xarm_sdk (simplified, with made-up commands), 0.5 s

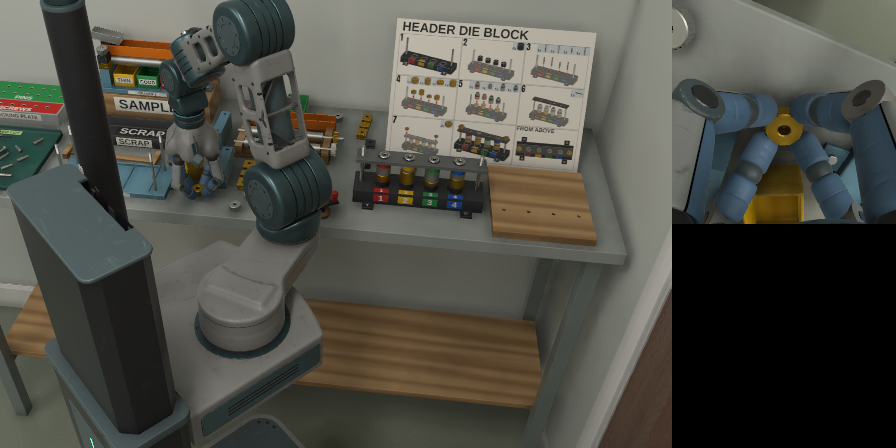R 212 376 20, 0 1 -100, -34 94 0, 22, tips 0 -20 156, 20 0 157, 0 21 157, -21 0 157. Base. Camera -379 -703 963, 51 56 -65, 76 -65 3
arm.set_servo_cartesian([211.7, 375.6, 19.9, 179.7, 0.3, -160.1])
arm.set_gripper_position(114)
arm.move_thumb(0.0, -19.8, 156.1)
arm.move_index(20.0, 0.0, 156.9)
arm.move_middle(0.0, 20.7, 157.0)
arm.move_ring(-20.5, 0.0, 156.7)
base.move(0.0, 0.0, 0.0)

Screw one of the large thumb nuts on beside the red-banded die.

arm.set_servo_cartesian([220.7, 367.6, 98.8, 180.0, 0.0, -156.9])
arm.set_gripper_position(35)
arm.move_thumb(0.0, -9.3, 150.5)
arm.move_index(1.1, 0.0, 146.8)
arm.move_middle(0.0, 1.4, 146.6)
arm.move_ring(-2.2, 0.0, 146.7)
